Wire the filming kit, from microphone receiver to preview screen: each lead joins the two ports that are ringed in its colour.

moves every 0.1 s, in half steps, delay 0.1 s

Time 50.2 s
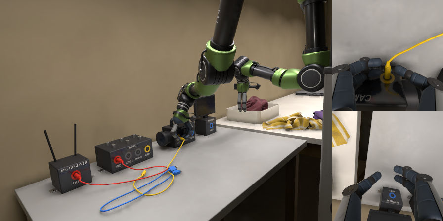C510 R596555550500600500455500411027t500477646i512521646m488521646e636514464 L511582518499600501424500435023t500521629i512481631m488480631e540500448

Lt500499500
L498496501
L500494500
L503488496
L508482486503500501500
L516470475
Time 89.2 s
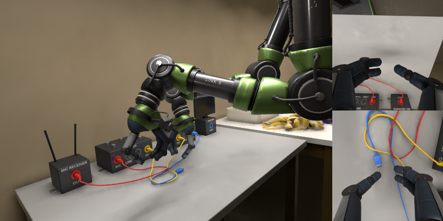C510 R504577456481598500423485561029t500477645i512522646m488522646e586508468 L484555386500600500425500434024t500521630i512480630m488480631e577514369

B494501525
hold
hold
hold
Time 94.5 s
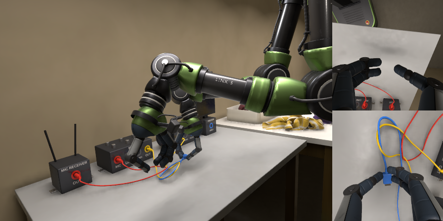C510 R512578462469595503415471544011t500483643i512507645m488514645e601513468 L486555380500600500428500431024t500521630i512480630m488480631e580514366

R577494586525460516500
R578494587526456511500
R578494587527454503500
R578494587527454499500
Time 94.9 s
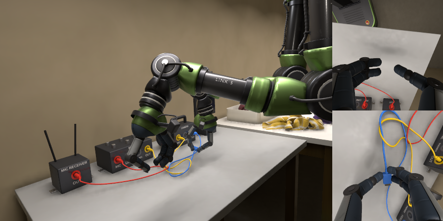C510 R525577477460591507410459517011t500483643i512507645m488514645e617515469 L486555380500600500428500431024t500521630i512480630m488480631e580514366

R577494586526454493500
R577494586523456487500
R575494587520458482500
R572494586518462479500
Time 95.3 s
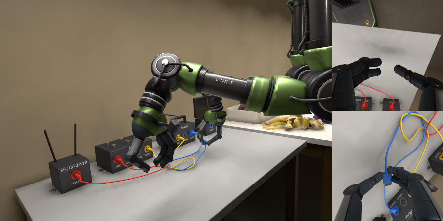C510 R537576492463592509408464487011t500483643i512507645m488514645e626515467 L486555380500600500428500431024t500521630i512480630m488480631e580514366

R567496580514468479500
R559496570510474481500
R547496552507482484500
R533496535505488488500
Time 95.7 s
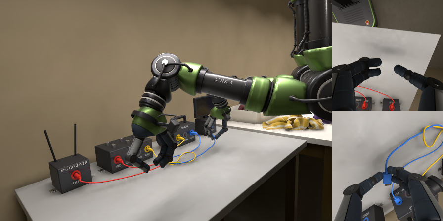C510 R548575505472595509408476469011t500483643i512507645m488514645e628514465 L486555380500600500428500431024t500521630i512480630m488480631e580514366

R517498518
hold
hold
R502498499
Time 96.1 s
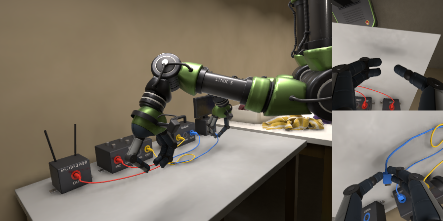C510 R549575508474596510408479466011t500483643i512507645m488514645e628514465 L486555380500600500428500431024t500521630i512480630m488480631e580514366

hold
R503498501500498500500
R509498513501496497500
R516498530500490496500
R531496556501484493500
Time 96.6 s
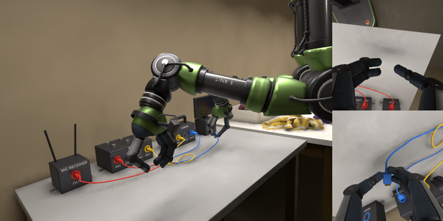C510 R551575509475596509409480464011t500483643i512507645m488514645e628514465 L486555380500600500428500431024t500521630i512480630m488480631e580514366

R545496582499476489500
R561494610501468486500
R568494629502462483500
R573494638502458483500
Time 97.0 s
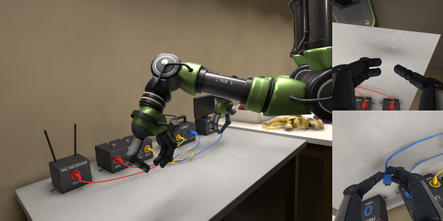C510 R559574526481598505415486449011t500483643i512507645m488514645e625515464 L486555380500600500428500431024t500521630i512480630m488480631e580514366

R568494636502460483500
R555502625502466483500
R535508609504472486500
R509518584502482492500
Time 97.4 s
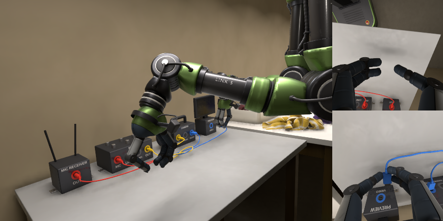C510 R568575548489599502427493432011t500483643i512507646m488514645e618515470 L486555380500600500428500431024t500521630i512480630m488480631e580514366

R492522561503490496500
R484520538
R487514523502498499500
R492506511
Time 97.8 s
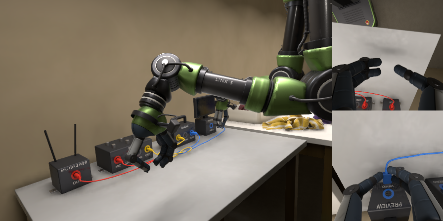C510 R566578557491600502430495429011t500483643i512507646m488514645e613514476 L486555381500600500428500431024t500521630i512480630m488480631e580514366

hold
hold
hold
R496498505
R491498509498500501500
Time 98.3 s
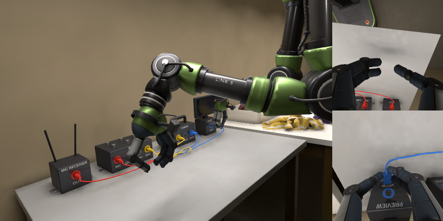C510 R566579558491600502430495429011t500483643i512507646m488514645e612514477 L486555380500600500428500431024t500521630i512480630m488480631e580514366

R485498518496500502500
R480498522495500503500
R477498524
R477496524
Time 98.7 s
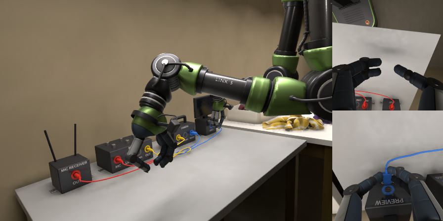C510 R562578561490599500430493429011t500483643i512507645m488514645e609513481 L486555380500600500428500431024t500521630i512480630m488480631e580514366

R477496524501498502500
R479494523504498503500
R477490524505500504500
R477490524505500504500
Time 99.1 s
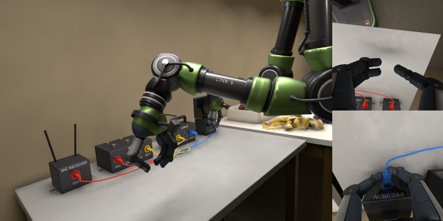C510 R560578563490599500430493429011t500483643i512507645m488514646e607513484 L487555380500600500428500431024t500521630i512480630m488480631e580514366

R479492523
hold
hold
hold
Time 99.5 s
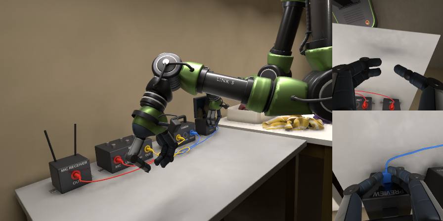C510 R559578564489599500430492429011t500483643i512507645m488513646e606512485 L487555380500600500428500431024t500521630i512480630m488480631e580514366

hold
R481490520505500504500t500528485i500477487m500478489
R477488524507500505500t500531482i500474485m500475487
R475488530508502507500m500474487
R474488532t500531482
R474490535i500473485
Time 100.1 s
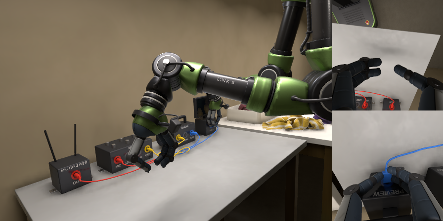C510 R559578564489599500430492429010t500483643i512507645m488513646e606512485 L487555380500600500428500431024t500521630i512480630m488480631e580514366

R476490536
hold
R477492533
R483492523505500504500
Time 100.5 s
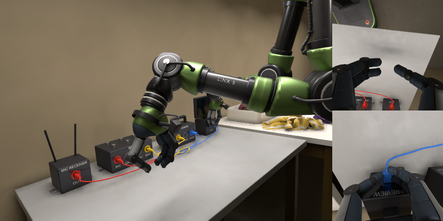C510 R559578565488599500430492429010t500484643i512508646m488514646e606512486 L487555379500600500428500431024t500521630i512480630m488480631e580514366

R491494512503500501500
R497496504500500500500
R501498497499500498500
R502498495
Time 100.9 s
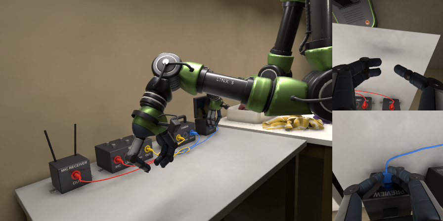C510 R559578564489599500430492429010t500484643i512507646m488514646e606513485 L486555380500600500428500431024t500521630i512480630m488480631e580514366

hold
hold
hold
Rt500528485i500477486m500477488
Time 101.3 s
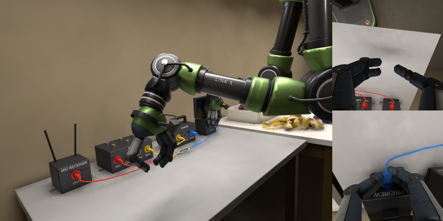C510 R559578564489599500430492429010t500484643i512507646m488514646e607513484 L486555381500600500428500431024t500521630i512480630m488480631e580514366

Rt500515494i500492494m500489495
R501498497t500498501i500509500m500504500
Rt500492503i500516501m500510501
Rt500491503i500517502m500510501
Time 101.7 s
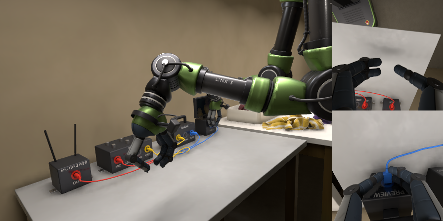C510 R560578564489599500430492429018t500481644i512514645m488518646e607513484 L486555381500600500428500431024t500521630i512480630m488480631e580514366

Rt500492502
Rt500497500i500504500m500503500
Rt500500499
Rt500501500i500499500m500499500
Rt500501500i500499500
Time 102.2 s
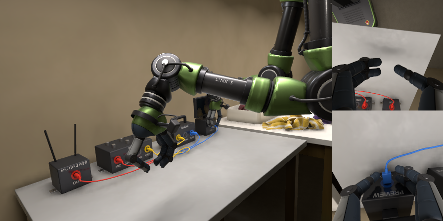C510 R559578564489599500430492429032t500475645i512524647m488524646e607513484 L486555380500600500428500431024t500521630i512480630m488480631e580514366

hold
R500498500
R504494498
R506488494
R515478485t500492500i500508500m500509500
R522466474t500491500i500509500m500510500
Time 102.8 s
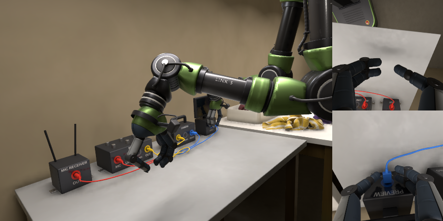C510 R560577563489599500430492429035t500473646i512525647m488525647e608513483 L486555381500600500428500431024t500521630i512480630m488480631e580514366

R535450460m500508500
R547436449
R558424436
R567416427
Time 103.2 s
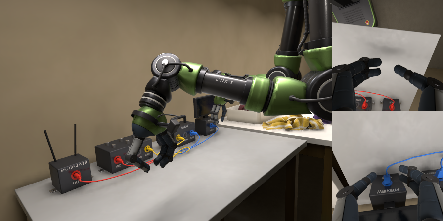C510 R567567556489599500430492429049t500466646i512533647m488533647e614515475 L486555380500600500428500431024t500521630i512480630m488480631e580514366

R570418423
R565424428
R554438441
R539454456
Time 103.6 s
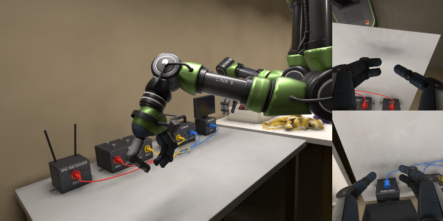C510 R578554544489599500430492429050t500466646i512533647m488533647e623515464 L486555380500600500428500431024t500521630i512480630m488480631e580514366

R526472472
hold
hold
R502498499
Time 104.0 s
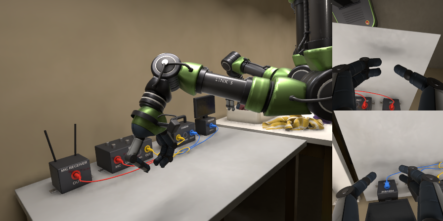C510 R581550540489599500430492429050t500466646i512533647m488533647e625514461 L486555380500600500428500431024t500521630i512480630m488480631e580514366

hold
hold
hold
hold
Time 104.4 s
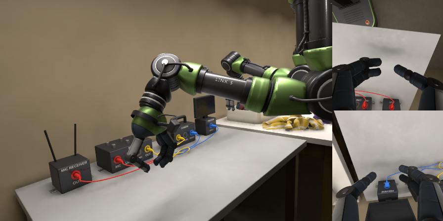C510 R581550541489599500430492429050t500466646i512533647m488533647e625514461 L486555380500600500428500431024t500521630i512480630m488480631e580514366

hold
hold
hold
hold
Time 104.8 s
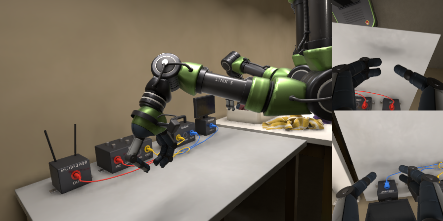C510 R581550541489599500430492429050t500466646i512533647m488533647e625514461 L486555380500600500428500431024t500521630i512480630m488480631e580514366

done
